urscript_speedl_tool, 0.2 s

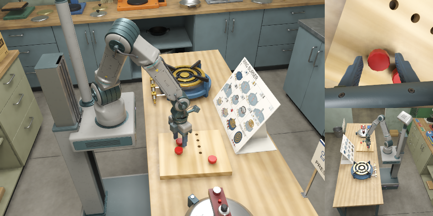R 38 869 896, 0 100 0, 58 0 -81, 54. Base. Camera 922, -3 60 80, 100 5 0

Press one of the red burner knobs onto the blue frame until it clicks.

speedl(in_tool([0.001, -0.001, 0.034, 0.00, 0.00, 0.00]), a=5)
rq_move(129)
set_base([0.000, 0.000, 0.00])
